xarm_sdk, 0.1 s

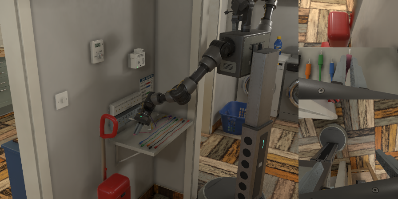R 279 -251 666, 0 0 -100, 34 -94 0, 110. L 379 679 74, -3 64 -77, 100 4 0, 10. Base. Camera -1027 1897 966, 68 -65 -34, -69 -73 0
right.set_servo_cartesian([279.1, -250.7, 665.7, 179.8, 0.0, 20.1])
right.set_gripper_position(850)
left.set_servo_cartesian([379.3, 679.5, 74.2, -179.8, -40.0, 92.1])
left.set_gripper_position(78)
base.move(0.0, 0.0, 0.0)

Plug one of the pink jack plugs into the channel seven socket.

right.set_servo_cartesian([279.6, -250.9, 665.6, 179.8, 0.0, 20.1])
left.set_servo_cartesian([391.3, 663.1, 99.1, -179.3, -39.6, 81.8])
left.set_gripper_position(0)
